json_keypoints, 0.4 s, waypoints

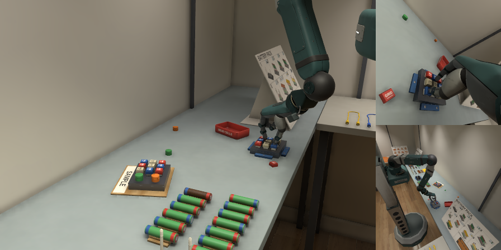R 346 -195 54, 8 -23 -97, 90 -41 17, 11, tips 14 30 124, 15 67 126, 7 44 74. Base. Camera 163 833 426, 39 -87 -31, -91 -41 1
{"arm": {"points": [337.1, -167.5, 170.4, 332.7, -188.7, 51.3, 360.2, -201.2, 56.5], "thumb": [14.3, 29.5, 124.1], "index": [15.2, 66.6, 125.6], "middle": [6.5, 43.8, 73.9]}, "base": [0.0, 0.0, 0.000]}

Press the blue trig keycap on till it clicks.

{"arm": {"points": [338.6, -167.5, 155.0, 332.8, -188.2, 35.7, 363.5, -202.1, 41.5], "thumb": [15.9, 25.3, 125.0], "index": [15.1, 66.7, 125.6], "middle": [6.5, 43.9, 73.4]}}
